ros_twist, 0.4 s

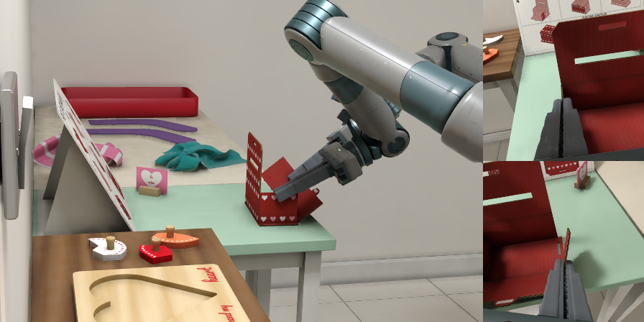R 604 -112 60, 62 46 -64, 41 -88 -23, 2. L 565 56 68, 71 52 -48, 60 -80 1, 2. Base. Camera -67 1556 538, 42 -87 -24, -90 -44 3

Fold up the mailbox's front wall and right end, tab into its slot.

right_twist: {linear: {x: 0.011, y: 0.025, z: 0.009}, angular: {x: -0.54, y: 0.10, z: 0.38}}
right_gripper: {position: 0.000}
left_twist: {linear: {x: 0.000, y: 0.000, z: 0.000}, angular: {x: 0.00, y: 0.00, z: 0.00}}
left_gripper: {position: 0.000}
cmd_vel: {linear: {x: 0.000, y: 0.000}, angular: {z: 0.000}}
